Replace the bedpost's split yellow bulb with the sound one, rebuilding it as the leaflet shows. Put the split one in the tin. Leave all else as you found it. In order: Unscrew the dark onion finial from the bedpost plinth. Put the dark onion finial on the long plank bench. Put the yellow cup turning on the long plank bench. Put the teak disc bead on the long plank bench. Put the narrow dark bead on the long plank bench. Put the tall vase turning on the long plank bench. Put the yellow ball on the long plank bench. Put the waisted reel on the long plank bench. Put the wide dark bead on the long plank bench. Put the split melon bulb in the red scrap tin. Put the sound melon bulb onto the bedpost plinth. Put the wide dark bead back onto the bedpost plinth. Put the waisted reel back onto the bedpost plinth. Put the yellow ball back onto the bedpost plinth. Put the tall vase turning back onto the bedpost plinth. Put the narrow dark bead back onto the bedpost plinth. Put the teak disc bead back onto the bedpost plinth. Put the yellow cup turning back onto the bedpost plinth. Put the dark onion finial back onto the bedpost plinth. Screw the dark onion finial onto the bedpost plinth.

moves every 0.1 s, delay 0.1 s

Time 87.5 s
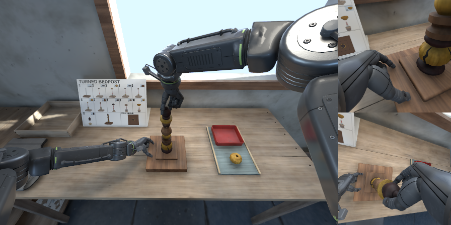C542 R501586348482587455534549580020t514516604i513560605m506537556r491534551l482534546e559519303 L480652348558582498495500400043t515499605i514423606m505464561r492466555l482467549e400581288 E500542

R495500500500424501500m500500498r500500498l500501498e504521510
R495500498500424501500e502521509
R496500497500425501500m500501498r500501498l500500498e501521509
R496500496500425501500e499520508
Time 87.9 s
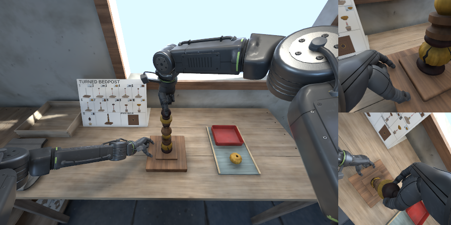C542 R500586348527587459453549573021t514516604i513560605m506538553r492535548l482534543e560525306 L480652348558582498495500400043t515499605i514423606m505464561r492466555l482467549e400581288 E500542

R497500495500425501500e495513505
R498500494500424501500e493508503
R499500494500424501500t498517496r500501499l500501500e491502501
R500500494500425500500e491499500
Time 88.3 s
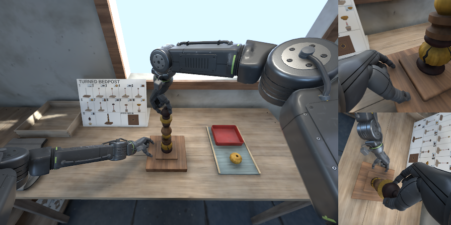C542 R500586347548587493414549512021t514516604i513560605m506538552r492536547l482535543e559528307 L480652348558582498495500400043t515499605i514423606m505464561r492466555l482467549e400581288 E500542

R501500493500425500500e491496499
R503500493500425500500e492493498
R504500494499424500500e493491496
R505500495499424500500e493490496
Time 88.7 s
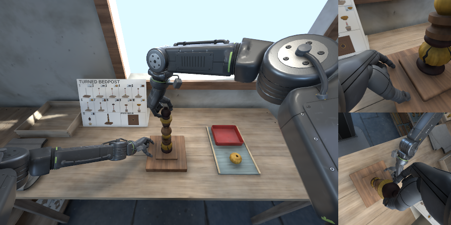C542 R500586347540587528428549450021t514516604i513560605m506538552r492536547l482535543e557526306 L480652348558582498495500400043t515499605i514423606m505464561r492466555l482467549e400581288 E500542

R505500496499424500500e495491496
R506500497499425500500e497491496
R506500498499425500500e497489495
R507500499500425499500e500489495
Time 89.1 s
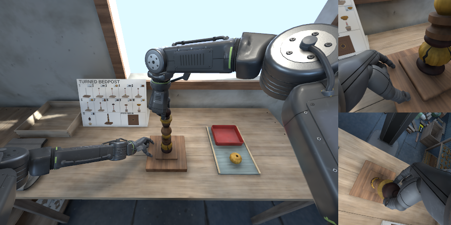C542 R500586347505587548491549413021t514516604i513560605m506538552r492536547l482535543e556522304 L480652348558582498495500400043t515499605i514423606m505464561r492466555l482467549e400581288 E500542

R506500500500428499500e501490495
R505500500500448499500e500494497
hold
hold
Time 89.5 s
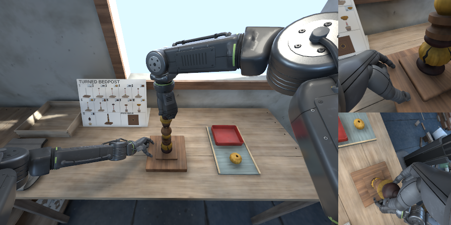C542 R501586347475587542545549425021t513515604i513560605m506538552r492536547l482535543e557519303 L480652348558582498495500400043t515499605i514423606m505464561r492466555l482467549e400581288 E500542

hold
R500500498500499500500t498517497
hold
hold
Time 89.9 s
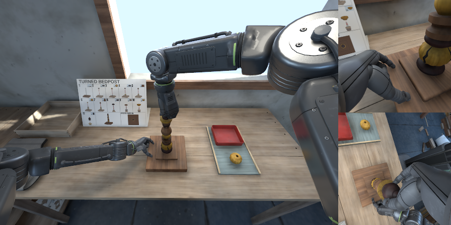C542 R501586347474587541547549426021t513515604i513559605m506538552r492536547l482535543e557519303 L480652348558582498496500400043t515499605i514423606m505464561r492466555l482467549e400581288 E500542

Rt499509499i501492499
R500499498500504500500t500500499i500501500
R498499498500524500500t500499500e494498499
R496500497500547500500t500499500i500502500
R495500498500564500500t500499500i500502500e486495497
